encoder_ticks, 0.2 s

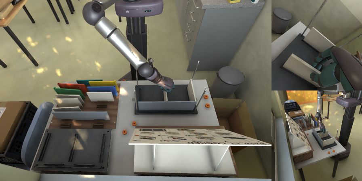R joints 27 95 50 84 -38 24 -77, 494 193 117, 0 4 -100, -1 100 4, 13, tips 15 33 124, 24 61 126, 7 61 125, -10 40 61, -22 40 55. Torso joints 927. Base. Camera 1058 71 917, -57 -6 -82, -3 100 -6
2358,3131,2620,3002,1619,2323,1176,13,15,33,124,24,61,126,7,61,125,-10,40,61,-22,40,55,927,0,0,2048

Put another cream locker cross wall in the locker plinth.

2375,3073,2630,3050,1631,2332,1198,14,15,33,124,24,62,126,7,60,125,-10,40,63,-21,39,58,927,0,0,2048
